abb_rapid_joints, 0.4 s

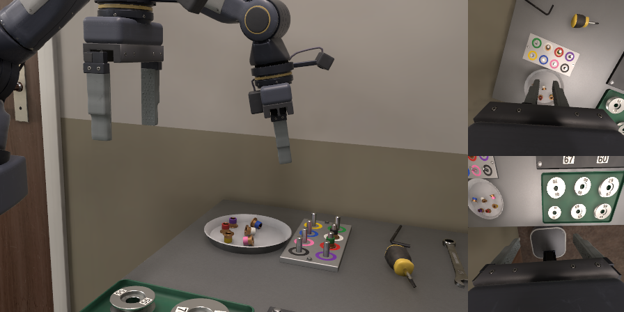R joints -24 40 11 80 -25 73 43, 483 -5 237, 0 0 -100, 0 -100 0, 110. L joints -2 47 -5 67 -22 56 19, 635 256 156, 18 4 -98, 21 -98 0, 26. Torso joints 529. Camera 761 -518 327, -26 94 -22, 96 27 3
T_ROB_R: MoveAbsJ [-23.7,40.2,10.5,80.3,-24.8,72.9,42.6], vmax, fine, tool0;
T_ROB_R: g_MoveTo 110.0;
T_ROB_L: MoveAbsJ [-1.7,46.8,-4.9,66.9,-22.1,56.5,19.4], vmax, fine, tool0;
T_ROB_L: g_MoveTo 26.1;
Set_torso [529.2];

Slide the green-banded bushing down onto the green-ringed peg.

T_ROB_L: MoveAbsJ [-1.4,64.1,-6.1,48.5,-21.7,54.3,23.3], vmax, fine, tool0;
